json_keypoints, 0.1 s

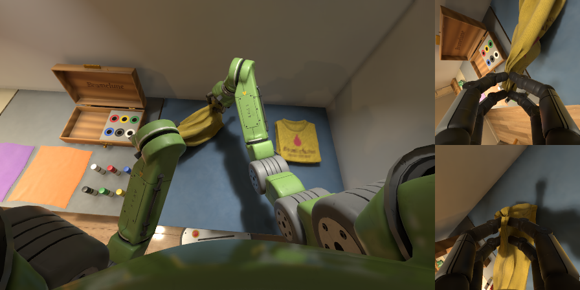R 605 -51 147, 31 28 -91, -66 -62 -42, 0, tips 19 -9 145, 18 5 142, -18 6 143, -18 -10 144. L 380 188 255, 44 41 -80, -60 -53 -60, 0, tips 19 9 145, 18 -6 143, -18 -7 144, -18 7 144. Base. Head -6 63. Camera 95 -6 775, 45 -5 -89, -10 -100 0
{"right": {"points": [567.9, -84.7, 255.8, 611.5, -44.3, 151.1, 598.3, -56.8, 142.7], "thumb": [18.8, -9.4, 144.8], "index": [18.4, 5.5, 142.5], "middle": [-18.4, 6.3, 143.2], "ring": [-18.4, -9.9, 144.4]}, "left": {"points": [327.4, 138.8, 351.2, 374.0, 183.0, 249.3, 385.9, 193.6, 261.4], "thumb": [18.7, 9.2, 144.6], "index": [18.4, -6.1, 143.2], "middle": [-18.4, -7.0, 144.1], "ring": [-18.4, 7.3, 143.9]}, "base": [0.0, 0.0, 0.000], "head": [-0.100, 1.099]}

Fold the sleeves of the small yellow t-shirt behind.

{"right": {"points": [559.7, -93.3, 241.5, 602.3, -53.2, 136.3, 589.1, -65.7, 128.0], "thumb": [18.7, 12.6, 132.5], "index": [18.4, -22.3, 125.4], "middle": [-18.4, -22.7, 125.1], "ring": [-18.4, 21.8, 125.0]}, "left": {"points": [317.2, 129.9, 337.5, 362.6, 173.2, 234.7, 374.9, 184.1, 246.8], "thumb": [18.6, -12.5, 132.4], "index": [18.4, 22.6, 125.1], "middle": [-18.4, 23.2, 124.5], "ring": [-18.4, -22.4, 125.0]}, "base": [0.1, 0.1, 0.000]}
